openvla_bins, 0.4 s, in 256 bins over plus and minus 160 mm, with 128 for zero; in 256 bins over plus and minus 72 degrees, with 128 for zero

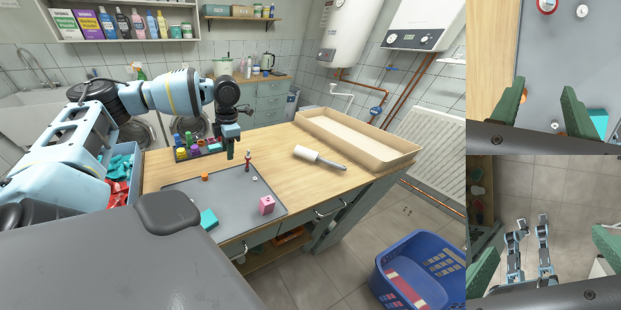R 328 128 46, 0 79 62, 68 45 -58, 110. L -19 -11 550, 0 79 62, 34 58 -74, 44. Base. Head 47 38. Camera 473, 0 -79 -62

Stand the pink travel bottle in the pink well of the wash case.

128 128 128 128 128 128 255 185 177 84 128 128 127 102 128 128 128 128 128
